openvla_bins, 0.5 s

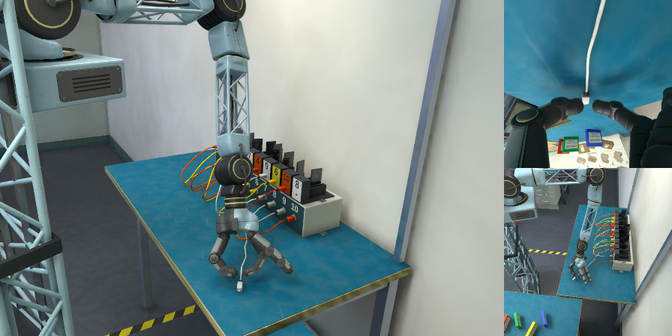R -29 282 1093, 7 99 -11, 100 -8 -5, 13, tips 0 -19 158, 30 125 157, 0 17 160, -30 125 157. Camera 1493, 4 -93 -37

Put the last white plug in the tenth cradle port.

127 142 133 120 126 123 6 128 132 128 128 128 128 128 124 128 128 128 128
